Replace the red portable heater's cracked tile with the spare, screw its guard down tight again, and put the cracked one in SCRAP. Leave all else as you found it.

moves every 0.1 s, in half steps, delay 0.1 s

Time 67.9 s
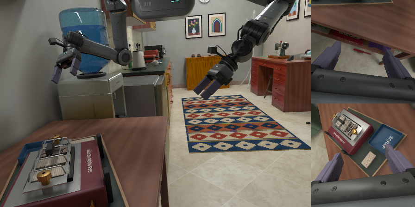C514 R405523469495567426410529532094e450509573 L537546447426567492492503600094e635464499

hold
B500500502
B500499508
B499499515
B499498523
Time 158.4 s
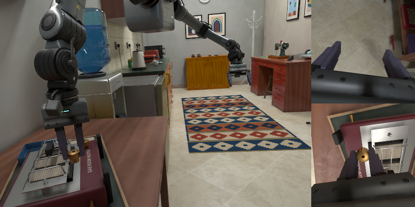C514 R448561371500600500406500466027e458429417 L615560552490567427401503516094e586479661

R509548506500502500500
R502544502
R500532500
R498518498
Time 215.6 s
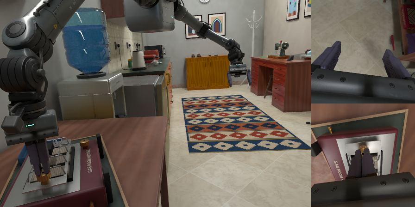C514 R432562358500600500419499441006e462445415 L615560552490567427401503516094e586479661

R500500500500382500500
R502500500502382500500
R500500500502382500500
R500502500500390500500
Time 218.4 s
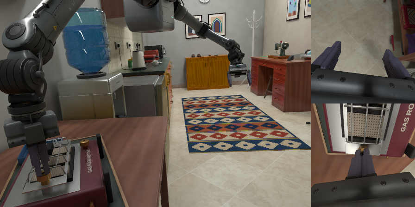C514 R432563358500600500589500546005e461445415 L614560552490567427401503516094e586479661

R501512504500572500500
hold
hold
hold
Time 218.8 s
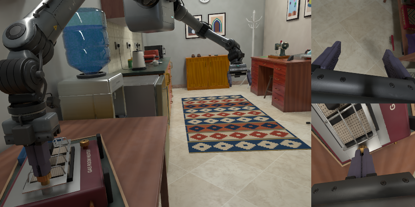C514 R432563358500600500600500505006e461445415 L614560552490567427401503516094e586479661

R501504504
R500498502500494500500
R500496500500456500500
R500496498500416500500
R500498498500396500500
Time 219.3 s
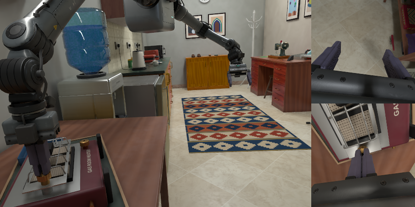C514 R432563358500600500593500537006e461445415 L615560552490567427401503516094e586479661

R500500500500392500500
R500500502500392500500
R500500500500392500500
R500500498500392500500
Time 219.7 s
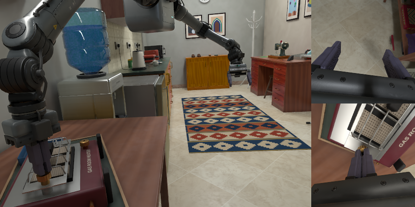C514 R432563358500600500545500589006e461445415 L615560552490567427401503516094e586479661

R498500500500392500500
R500500500500392500500
R500500500500392500500
R500500500500392500500
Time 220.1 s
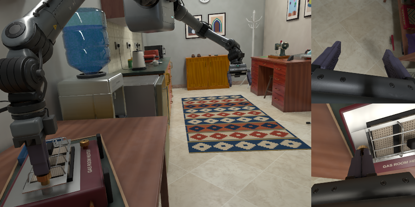C514 R432563358500600500456500590006e461445415 L615560552490567427401503516094e586479661

R500500500500392500500
R500500500500392500500
R500502500500392500500
R500500500500392500500
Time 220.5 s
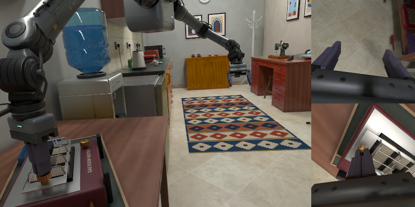C514 R432563358500600500404500529006e462445415 L615560552490567427401503516094e586479661

R500500500500392500500
R500500500500392498500
R500500500500392500500
R500500500500392500500
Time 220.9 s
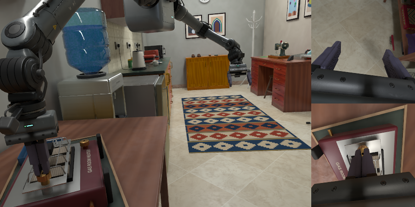C514 R432563358500600500409500459006e462445415 L615560552490567427401503516094e586479661

R502500500500392500500
R498502502500392500500
R500500500500392500500
R500500500500392500500
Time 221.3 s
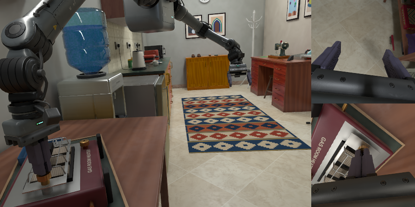C514 R432563358500600500469500405006e462445415 L615560552490567427401503516094e586479661

R500502500500400500500
R500510502500438500500
R499514504500486500500
R500514502500546500500
